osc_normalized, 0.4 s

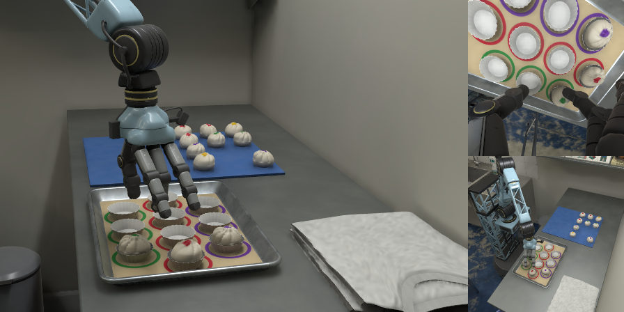R 508 -307 98, 2 -3 -100, 37 -93 4, 62, tips 0 -44 176, 30 122 159, 0 42 178, -30 122 159. Base. Camera 367 -1397 523, 26 92 -30, 96 -27 3

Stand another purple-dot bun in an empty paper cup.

[0.230, 0.543, 0.002, 0.006, -0.006, 0.142, 0.17, 0.000, 0.000, 0.000, 0.000, 0.007, -0.003, 0.000, 0.000, 0.000, 0.000, 0.007, -0.006, 0.000, 0.000, 0.000]
